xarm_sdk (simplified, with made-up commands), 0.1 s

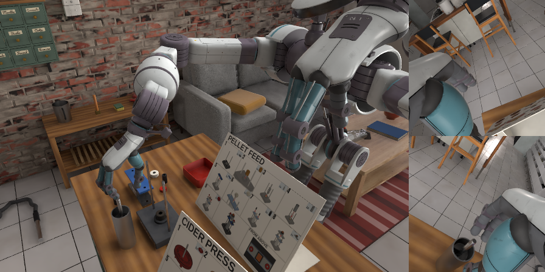R 875 52 221, 1 1 -100, 100 5 1, 48, tips 21 24 153, 34 93 155, 9 92 155. L 679 525 576, 0 0 -100, -98 -19 0, 119, tips 21 14 152, 30 -130 154, 6 -130 154. Base. Camera 989 773 793, -40 -76 -51, -87 48 -3
right.set_servo_cartesian([874.8, 52.4, 221.0, 179.6, -0.3, 93.0])
right.set_gripper_position(344)
right.move_thumb(21.5, 23.9, 153.0)
right.move_index(33.8, 92.6, 154.8)
right.move_middle(8.7, 92.5, 154.7)
left.set_servo_cartesian([678.7, 524.7, 576.0, -179.9, -0.2, -78.8])
left.set_gripper_position(850)
left.move_thumb(21.5, 13.7, 151.9)
left.move_index(29.9, -129.6, 153.6)
left.move_middle(5.8, -130.1, 154.5)
base.move(0.0, 0.0, 0.0)

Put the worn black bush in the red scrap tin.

right.set_servo_cartesian([823.8, 47.5, 205.0, 179.9, -0.3, 93.1])
right.set_gripper_position(346)
right.move_thumb(21.7, 23.9, 152.6)
right.move_index(34.1, 92.2, 154.5)
right.move_middle(8.7, 93.2, 154.7)
left.set_servo_cartesian([678.7, 523.8, 576.3, -179.8, -0.2, -78.8])
